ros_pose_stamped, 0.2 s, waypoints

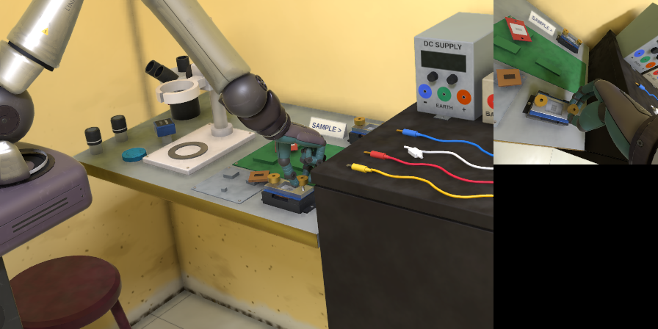R 494 -260 60, 0 1 -100, 97 -24 0, 16, tips 15 31 124, 24 63 125, 6 63 125, -10 43 56, -22 42 51. Camera -593 -1151 742, 66 63 -41, 64 -76 -13
pose: {position: {x: 0.4938, y: -0.2598, z: 0.0602}, orientation: {x: -0.787, y: -0.617, z: -0.002, w: 0.003}}
gripper: {position: 0.0163}
thumb: {thumb_x: 0.0154, thumb_y: 0.0315, thumb_z: 0.1242}
index: {index_x: 0.0240, index_y: 0.0631, index_z: 0.1250}
middle: {middle_x: 0.0060, middle_y: 0.0626, middle_z: 0.1251}
ring: {ring_x: -0.0100, ring_y: 0.0432, ring_z: 0.0557}
little: {little_x: -0.0217, little_y: 0.0415, little_z: 0.0508}

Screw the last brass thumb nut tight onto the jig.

pose: {position: {x: 0.4940, y: -0.2594, z: 0.0524}, orientation: {x: -0.789, y: -0.614, z: -0.001, w: 0.001}}
gripper: {position: 0.0013}
thumb: {thumb_x: 0.0165, thumb_y: 0.0433, thumb_z: 0.1206}
index: {index_x: 0.0223, index_y: 0.0573, index_z: 0.1234}
middle: {middle_x: 0.0060, middle_y: 0.0575, middle_z: 0.1230}
ring: {ring_x: -0.0103, ring_y: 0.0428, ring_z: 0.0557}
little: {little_x: -0.0212, little_y: 0.0413, little_z: 0.0511}
